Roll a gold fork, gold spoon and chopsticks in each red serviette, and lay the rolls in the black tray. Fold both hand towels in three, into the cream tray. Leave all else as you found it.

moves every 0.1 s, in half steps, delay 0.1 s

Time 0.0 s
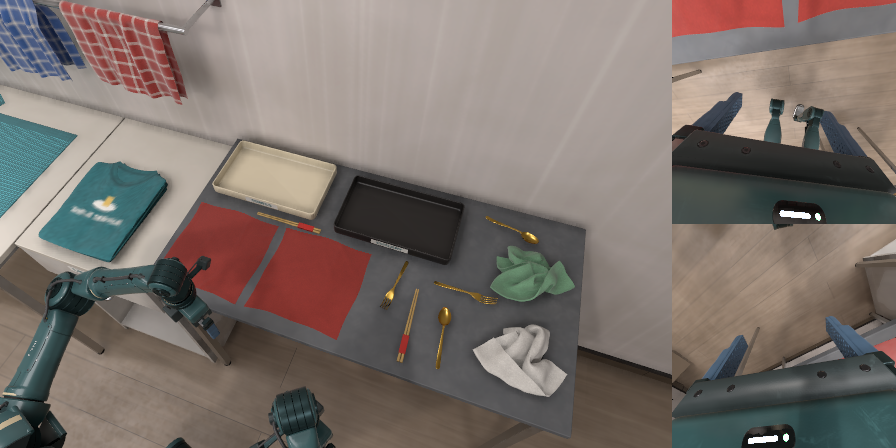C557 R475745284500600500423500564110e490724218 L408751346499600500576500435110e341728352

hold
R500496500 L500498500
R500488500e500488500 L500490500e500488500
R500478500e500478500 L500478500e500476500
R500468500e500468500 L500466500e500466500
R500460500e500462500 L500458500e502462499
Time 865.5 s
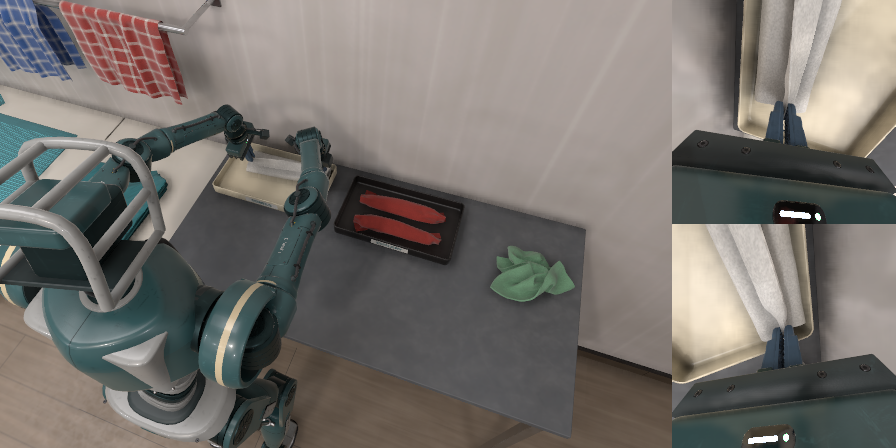C557 R476770476511595530531468590004e475698387 L419773492508598520468522408004e368697425

R502504506
hold
hold
hold
R499504498 L498504501
R497508493 L500506500504500500500
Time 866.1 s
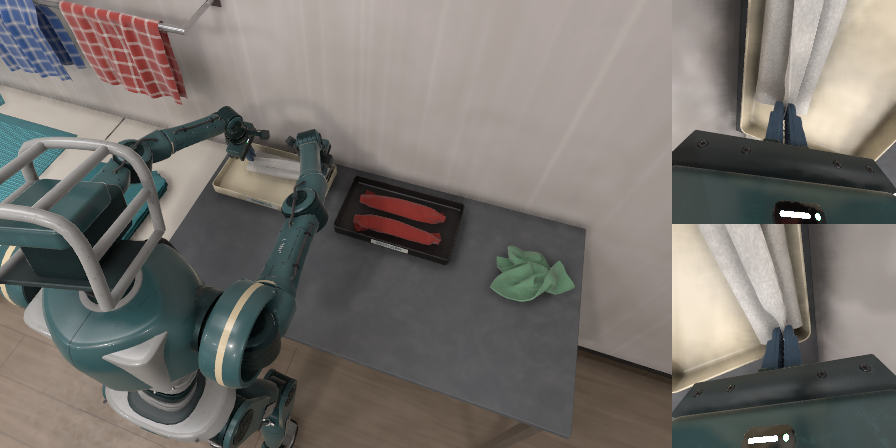C557 R477772478511594532530466589004e474700387 L419773493509597522468524408004e369698425

R498510490502500499500 L500508500
R497508488 L499508498504498499500
R497510488502500499500 L499508498504500499500
R497508493502500499515 L498506501504500499515
R499506498502500499504 L498506501502500499504
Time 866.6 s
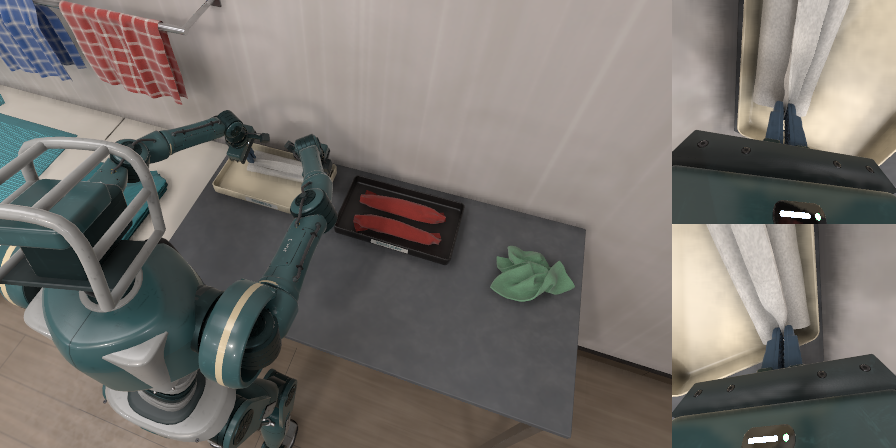C557 R476774475512594533530465589004e479698386 L419775493509596525468527409004e366698425

R501504502500500500505 L501506502500500500506
R501504504500500500497 L503502503
R500502504 L503502503
R500502506500500500494 L502502506502500499500
R501502508502500499500 L504502509
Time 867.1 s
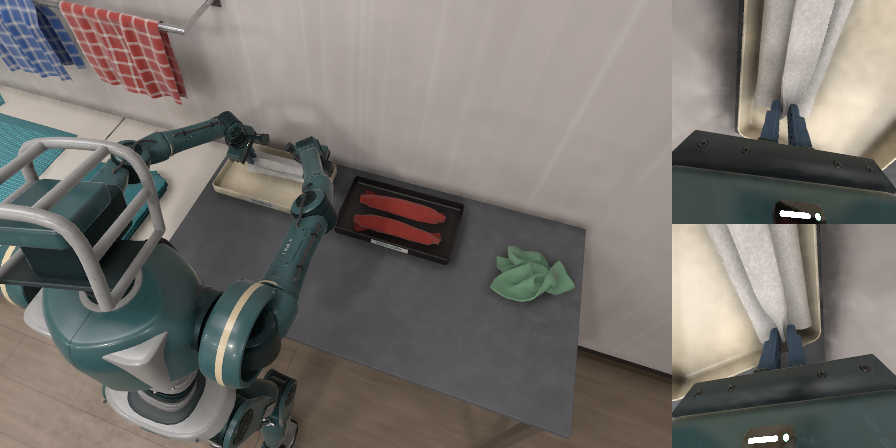C557 R476775475512593534530464588010e479699386 L419776493509596526468527409012e367699425

R504502509504500499507 L506500515506500498500
R505500513506500498500 L507502517507500497500
R504500516508500499500 L507502517508500499500
R504502516510500498500 L507502517510500498500
R506502515509500496500 L507502519509500496500
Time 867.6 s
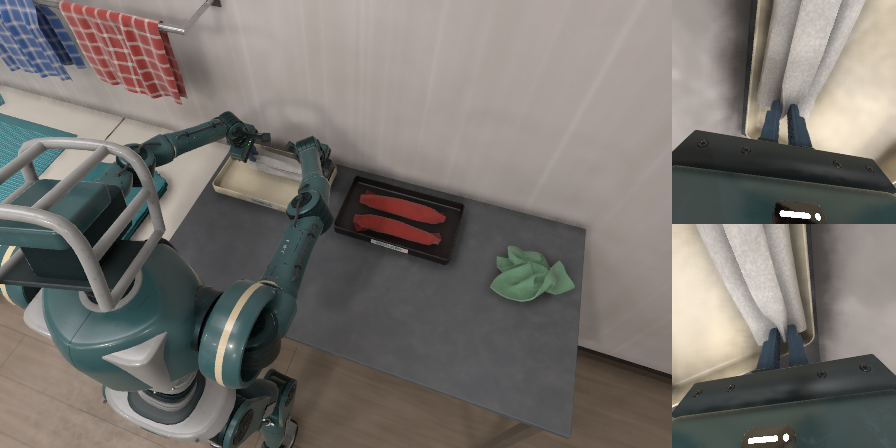C557 R477775478513592538530460587012e477700387 L420777497511595530469532411012e370701424

R505502513507500497500 L505502517509500496500
R504502509506500498500 L505502513507500497500
R503500507506500498500 L502500510506500498500
R502494506 L503494507506500498500
R501486504502500499500 L500488504506500498500
